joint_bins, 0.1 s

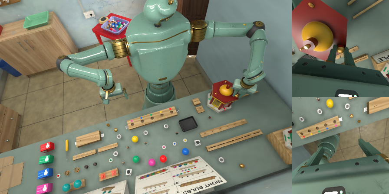R joints 132 76 -110 132 -113 118 -165, 337 -320 309, -1 0 -100, 0 -100 0, 110. L joints 102 76 -104 108 118 -96 -157, 420 411 177, 0 -1 -100, 63 78 -1, 23. Torso joints 334. Base. Camera 803 -149 1042, -51 0 -86, 19 98 -11

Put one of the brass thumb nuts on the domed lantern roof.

128 128 128 128 128 128 128 255 128 129 128 129 128 128 128 76 128 128 128 128
